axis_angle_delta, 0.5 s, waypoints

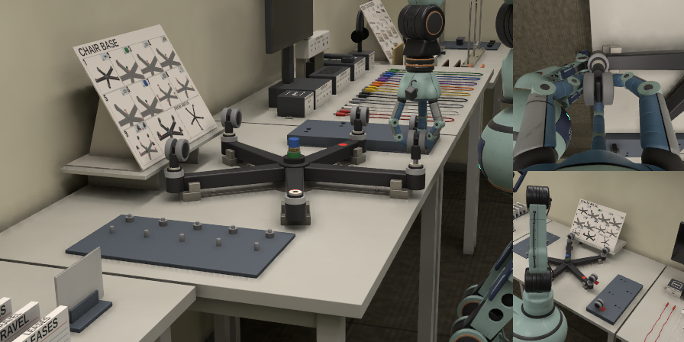R 187 218 122, -1 4 -100, 86 -52 -3, 36, tips 0 -28 145, 24 13 146, -20 12 145. Base. Camera -111 2016 582, 34 -90 -28, -94 -34 -2

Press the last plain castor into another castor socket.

position: 0.0 0.0 -1.5; gripper: 2.2; thumb: 0.1 3.1 -1.6; index: -3.5 -2.6 -2.8; middle: 2.6 -1.6 -1.6
base: 0.0 0.0 0.0
